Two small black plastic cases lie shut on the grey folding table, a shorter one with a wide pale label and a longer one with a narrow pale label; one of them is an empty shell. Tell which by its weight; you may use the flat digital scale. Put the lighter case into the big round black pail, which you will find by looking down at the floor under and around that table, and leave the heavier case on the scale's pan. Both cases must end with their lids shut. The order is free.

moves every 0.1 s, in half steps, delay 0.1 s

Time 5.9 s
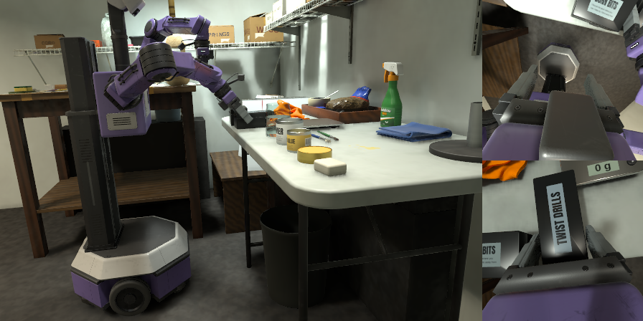C514 R501545599561578512519500402085e437488515 L456505642500600500518500402094e396445700

hold
R502506500
R500502500500500500494
hold
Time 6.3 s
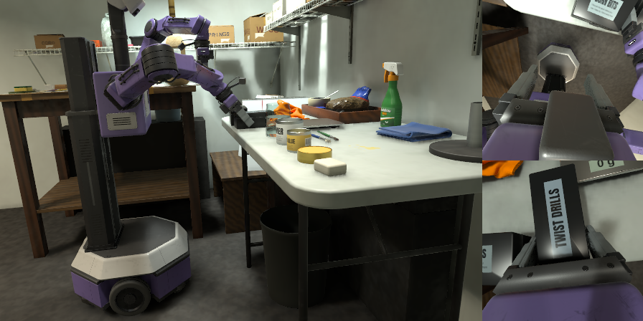C514 R502547599561578512519500402085e438489516 L456505642500600500518500402094e396445700

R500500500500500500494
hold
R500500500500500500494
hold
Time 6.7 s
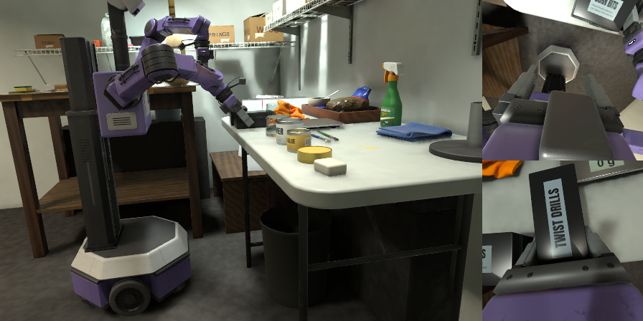C514 R502547599561578512519500402074e439489516 L456505642500600500518500402094e396445700

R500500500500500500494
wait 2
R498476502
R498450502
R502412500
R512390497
